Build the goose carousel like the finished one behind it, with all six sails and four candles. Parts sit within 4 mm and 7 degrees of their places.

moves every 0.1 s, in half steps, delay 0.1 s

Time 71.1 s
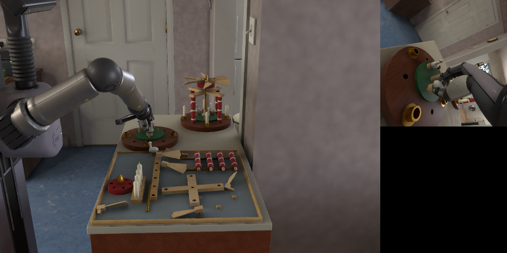C521 R459635599521593530490471595012t514525604i520550605m505549604r492536547e443561503

R500500502500498500500t500517494m499492496
R500502502500494500500
R502504502502490498500
R500506502
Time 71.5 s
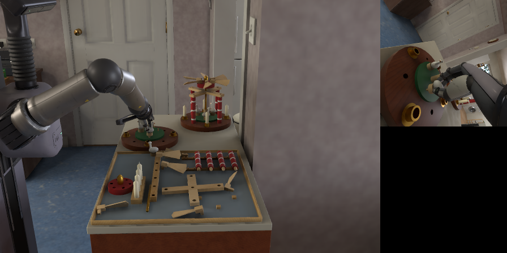C521 R459635599520593530488471595012t514525604i520550605m504549604r492536547e443561503

R500508502
R501514504
R500500502t499516495m500491496
hold
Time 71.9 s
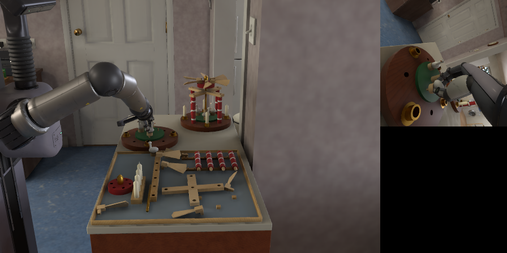C521 R459635599521593532486471594012t514526604i520551605m504550604r492536547e444563501

hold
hold
hold
hold
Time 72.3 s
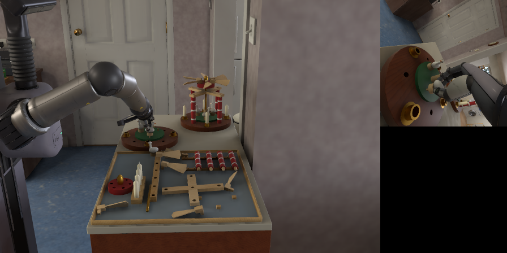C521 R459635599520593532486471595012t513525604i520551605m504550604r492536547e444563501

R498500500502498500500
R498500500504496499500
R498500500504496499500
hold
hold
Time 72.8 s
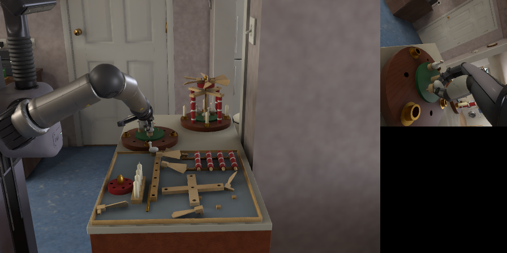C521 R459635599520592533484469594012t513525604i520551605m504550604r492536547e445564500

R498500500
hold
hold
R498502500498500500500
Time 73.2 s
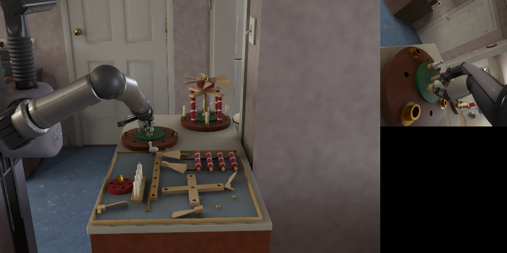C521 R459635599520592534484469594012t513525604i520551605m504550604r492536547e445565500

R498504500
R498506500496502501500
R498510500t499516495
R498512500
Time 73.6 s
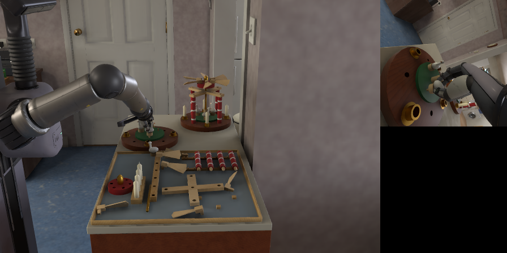C521 R459635599520592533484470594012t513525604i520551605m504550604r492536547e445564500

R500500500500500500500
R500498500
hold
hold
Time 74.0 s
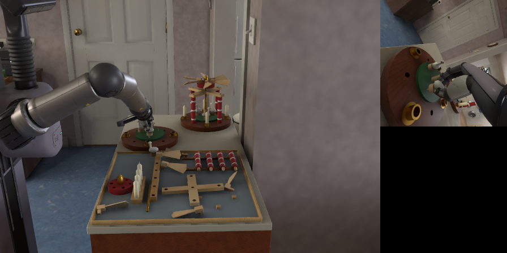C521 R459635599520592532485470594012t512526604i520551605m504550605r492536547e444563500

hold
hold
R498496500496502501500
R498492500494504501500
R496490503490506502500
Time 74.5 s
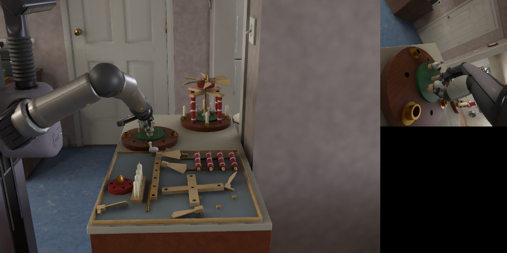C521 R459635599520593532485471594012t512525604i520551605m504550605r492536547e444563501

R495492503490506500500
R496494503492504500500
hold
hold
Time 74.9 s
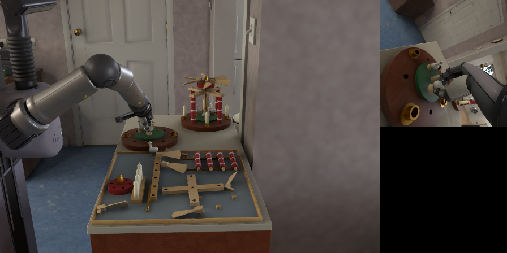C521 R458634599521594526488476596012t512525604i520550605m504550604r492536547e441558505

hold
hold
R498500500500504498500
R500500500499506496500
R500502500
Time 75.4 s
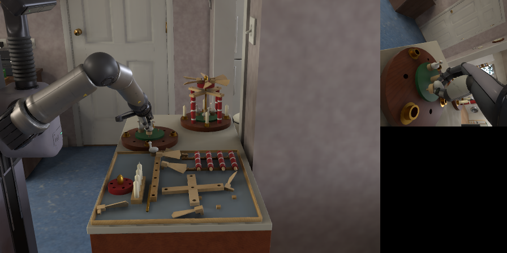C521 R459634599521594526488476596012t512525604i520550605m504550604r492536547e440557505

R498504502
R498506500
R498508500
R498508500500502500500
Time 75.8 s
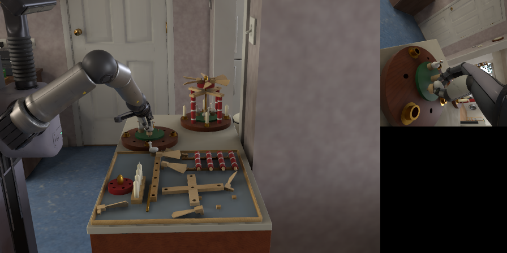C521 R459634599523594525490477597012t512525604i520550605m504550604r492536547e439556506

R498510500500504500500
R496510501500506500500
R496510501500508500500
hold
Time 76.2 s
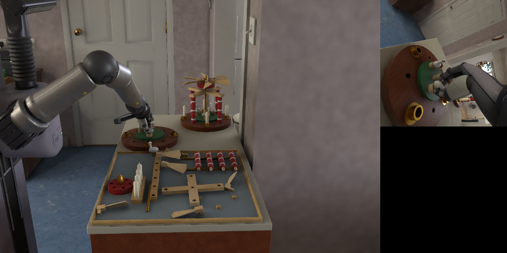C521 R459636599523594524492477597012t512525604i520550605m504550604r492536547e439556507

R498504500
hold
hold
hold
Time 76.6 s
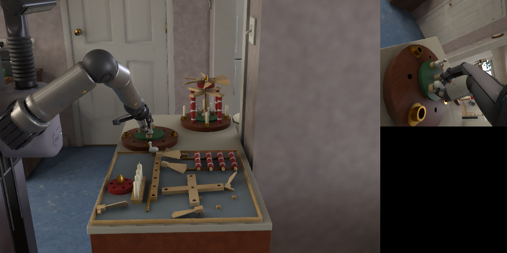C521 R458637599524594524495477597012t512525604i520550605m504550604r492536547e439556508

Rt501512496i499495498m500492497
Rt500504499i500498499m500497499
Rt500499500i500501500m500501500
Rt500498500i500502500m500502500
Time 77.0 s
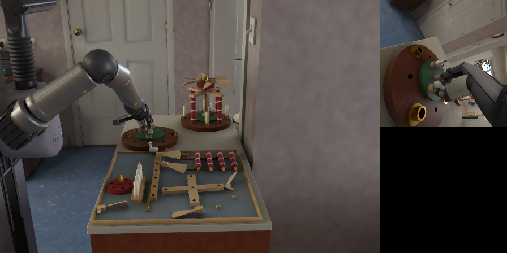C521 R458637599524594524495477597013t512525604i520550605m504550605r492536547e439556508

Rt500498500i500503500m500503500
hold
Ri500502500
Ri500502500m500502500r500499503
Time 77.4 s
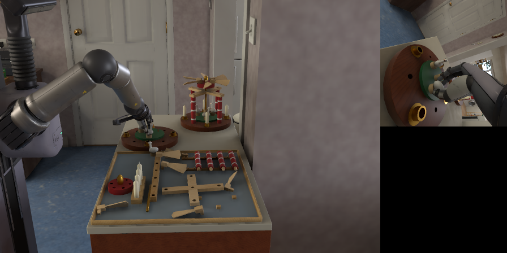C521 R458637599524594524495477597018t512522604i520554605m505553605r492536547e439556508

R498496500m500503500r500499504
R495480495i500502500r500499504
R491460487498500500500t501496500i500505500m501505500r500499505
R496442470487498505500t501494500i500508500m501507500r500499504
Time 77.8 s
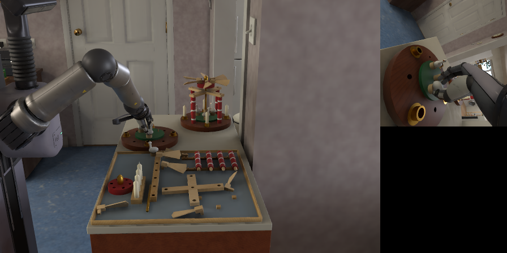C521 R458636599524594524495477597021t512522604i520556605m505556605r492535551e439555508

R505442452476494511500
R521468434459490519500r500500502
R533500422446488525500
R542516414438486527500
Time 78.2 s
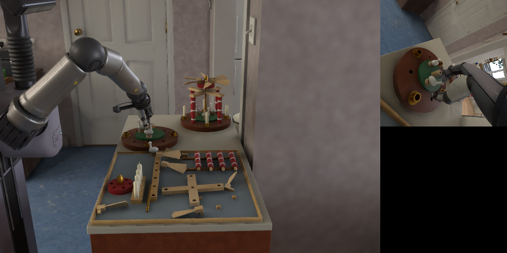C521 R459628590517598509492492599034t513516604i520563605m505562605r492534555e433548505

R540516416440488525500
R529522433455490517500
R515534454471494510500
R505532476
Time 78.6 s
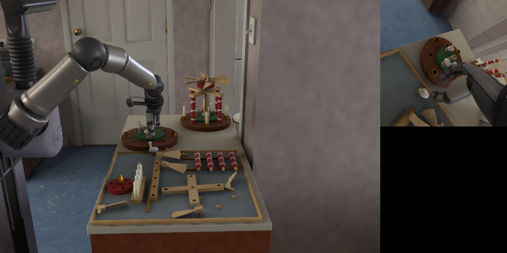C521 R465632575504598479484522596034t513516604i520563605m505563605r492534556e432548509

hold
hold
hold
hold
hold
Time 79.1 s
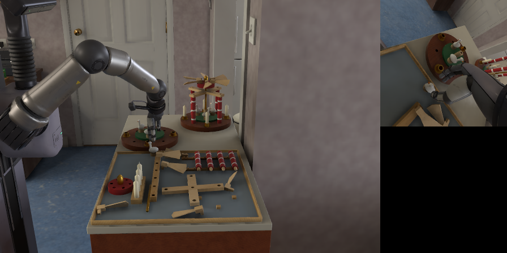C521 R466635573503597475483525595034t513516604i520563605m505563605r492534556e434550510

R499516496
R500532490
R499546486502498500500
R501544485
R498532490
